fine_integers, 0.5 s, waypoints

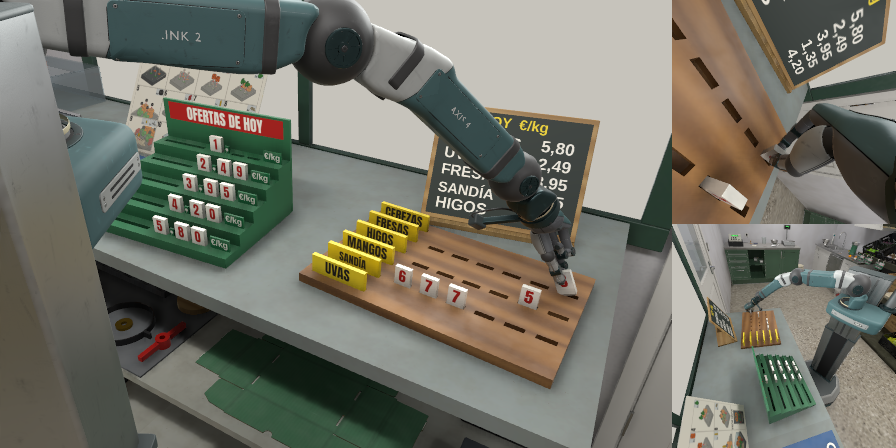R 302 -726 55, -32 -35 -88, 80 -60 -5, 0, tips 15 36 124, 16 56 125, 6 44 68. Base. Camera -441 -326 567, 87 -1 -49, 0 -100 2
30188,-72615,5485,25806,13069,-6792,0,1544,3563,12415,1624,5588,12537,619,4404,6798,0,0,0

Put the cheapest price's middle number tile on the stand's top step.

31774,-69868,9409,25835,13107,-6459,45,1550,4078,12291,1708,5046,12368,620,4403,6578,-11,-1,2
